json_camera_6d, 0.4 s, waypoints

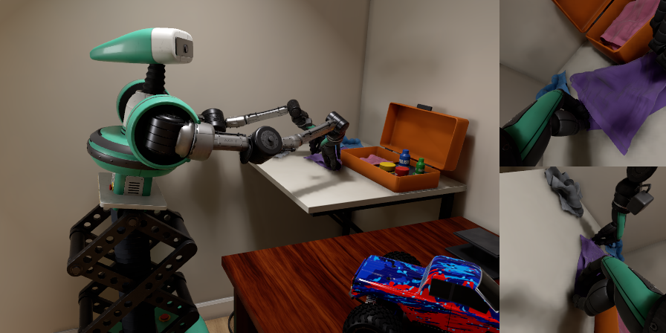R 308 -5 1582, 23 90 37, -18 -34 93, 27, tips 15 26 124, 21 68 125, 4 68 125, -13 69 121, -28 71 109. L 275 -64 1776, -3 90 44, -94 12 -31, 0, tips 15 -42 126, 21 -58 126, 3 -54 128, -13 -47 121, -28 -49 109. Base. Camera 498, 1 -95 -31
{"right": {"position": [0.308, -0.005, 1.582], "rotation": [-0.957, 0.277, -0.082, -0.176, -0.336, 0.925], "gripper": 0.027, "thumb": [0.015, 0.026, 0.124], "index": [0.021, 0.068, 0.125], "middle": [0.004, 0.068, 0.125], "ring": [-0.013, 0.069, 0.121], "little": [-0.028, 0.071, 0.109]}, "left": {"position": [0.275, -0.064, 1.776], "rotation": [0.332, 0.421, -0.844, -0.943, 0.119, -0.311], "gripper": 0.000, "thumb": [0.015, -0.042, 0.126], "index": [0.021, -0.058, 0.126], "middle": [0.003, -0.054, 0.128], "ring": [-0.013, -0.047, 0.121], "little": [-0.028, -0.049, 0.109]}, "base": [0.000, 0.000, 0.000]}

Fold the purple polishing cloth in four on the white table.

{"right": {"position": [0.310, -0.006, 1.588], "rotation": [-0.935, 0.326, -0.138, -0.251, -0.334, 0.908], "gripper": 0.027, "thumb": [0.015, 0.026, 0.124], "index": [0.021, 0.068, 0.126], "middle": [0.004, 0.069, 0.126], "ring": [-0.013, 0.070, 0.121], "little": [-0.028, 0.071, 0.109]}, "left": {"position": [0.275, -0.059, 1.777], "rotation": [0.331, 0.422, -0.844, -0.943, 0.110, -0.314], "gripper": 0.000, "thumb": [0.016, -0.056, 0.121], "index": [0.021, -0.050, 0.123], "middle": [0.004, -0.046, 0.124], "ring": [-0.013, -0.046, 0.121], "little": [-0.028, -0.050, 0.109]}, "base": [0.000, 0.000, 0.000]}
